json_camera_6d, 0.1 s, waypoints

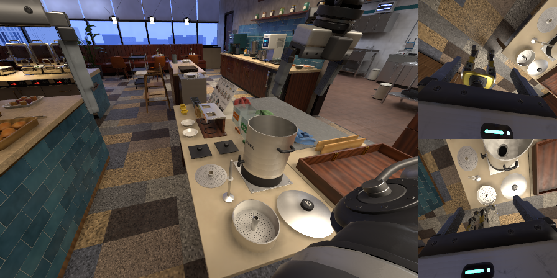R 213 -116 378, -10 73 67, 97 -7 22, 110. L -188 -24 159, 0 84 54, 78 -34 53, 110. Base. Camera 597, 0 -84 -54
{"right": {"position": [0.213, -0.116, 0.378], "rotation": [-0.210, -0.675, 0.707, 0.973, -0.073, 0.219], "gripper": 0.110}, "left": {"position": [-0.188, -0.024, 0.159], "rotation": [-0.630, -0.419, 0.654, 0.777, -0.341, 0.530], "gripper": 0.110}, "base": [0.000, 0.000, 0.000]}

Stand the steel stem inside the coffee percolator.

{"right": {"position": [0.239, -0.068, 0.445], "rotation": [-0.121, -0.710, 0.694, 0.987, -0.009, 0.163], "gripper": 0.110}, "left": {"position": [-0.189, -0.023, 0.159], "rotation": [-0.630, -0.419, 0.653, 0.776, -0.341, 0.530], "gripper": 0.110}, "base": [0.000, 0.000, 0.001]}
